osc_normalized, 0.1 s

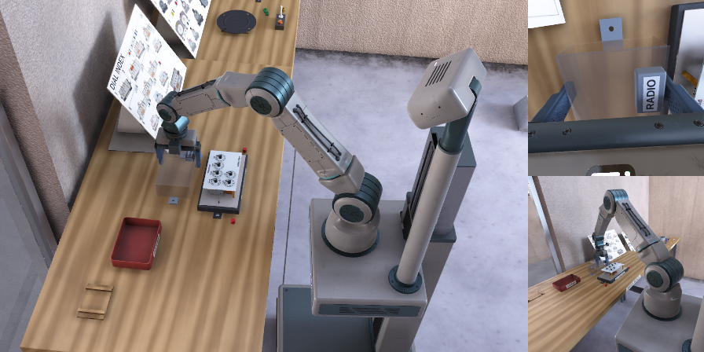R 566 -227 51, -1 0 -100, -100 8 1, 104. Base. Camera 309 1080 1489, 0 -66 -75, -100 -2 2

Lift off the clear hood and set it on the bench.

[0.004, 0.000, -0.016, 0.000, 0.000, 0.000, -0.78, 0.000, 0.000, 0.000]
